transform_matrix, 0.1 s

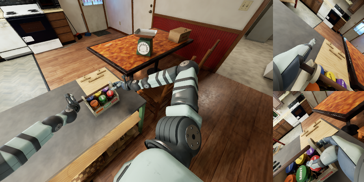R 558 -326 133, 59 76 -28, 66 -65 -38, 59, tips 13 3 105, 20 74 106, 5 75 105, -8 34 55. L 641 -144 145, 33 -92 -23, -82 -40 40, 23, tips 47 -87 63, 22 -118 85, 3 -129 85, -15 -122 82. Base. Head -50 48. Camera 106 -63 639, 43 -51 -75, -77 -64 0
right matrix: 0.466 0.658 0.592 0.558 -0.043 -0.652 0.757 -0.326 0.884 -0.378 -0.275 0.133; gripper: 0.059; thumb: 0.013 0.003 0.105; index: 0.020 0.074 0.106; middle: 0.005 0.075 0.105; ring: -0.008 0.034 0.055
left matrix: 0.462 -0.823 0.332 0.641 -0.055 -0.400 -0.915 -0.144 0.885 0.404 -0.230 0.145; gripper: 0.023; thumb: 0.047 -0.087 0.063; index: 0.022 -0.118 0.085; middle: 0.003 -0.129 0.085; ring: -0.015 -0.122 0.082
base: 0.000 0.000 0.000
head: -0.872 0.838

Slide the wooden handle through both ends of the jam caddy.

right matrix: 0.465 0.673 0.575 0.557 -0.042 -0.632 0.774 -0.319 0.884 -0.384 -0.265 0.135; gripper: 0.044; index: 0.020 0.072 0.106; middle: 0.005 0.060 0.103
left matrix: 0.462 -0.820 0.339 0.638 -0.046 -0.404 -0.914 -0.156 0.886 0.406 -0.224 0.147; gripper: 0.024; index: 0.022 -0.120 0.081
